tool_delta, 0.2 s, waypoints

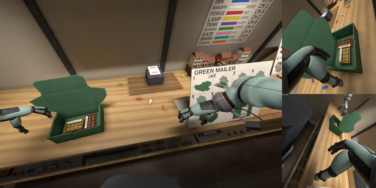R 199 367 194, -1 100 0, -98 -1 17, 70, tips 13 -2 105, 18 81 105, 3 81 105. L -422 374 194, -1 100 0, -56 -1 -83, 70, tips 12 2 105, 17 -80 106, 3 -80 105. Base. Head 0 39. Camera 1362, -1 73 68, 100 1 0

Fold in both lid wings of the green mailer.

R503507498501500500501t500500500i500500500m500500500 L495506503501501500501t500500500i500500500m500500500 B486543533 E500500
